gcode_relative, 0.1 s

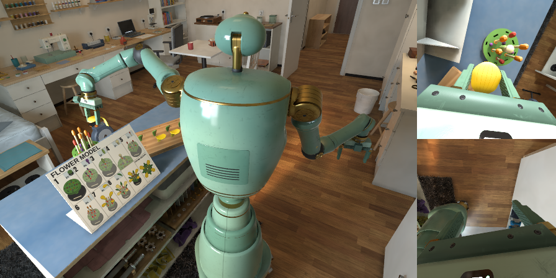R 350 -558 43, 0 -1 -100, 0 -100 1, 110. L 58 710 281, -18 5 -98, 18 98 2, 55. Base. Camera -783 -187 876, 78 27 -57, 29 -95 -5

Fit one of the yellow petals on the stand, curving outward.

T2 G91 G1 X-13.9 Y22.0 Z11.7 A0.8 B0.8 C-6.7 S44.8
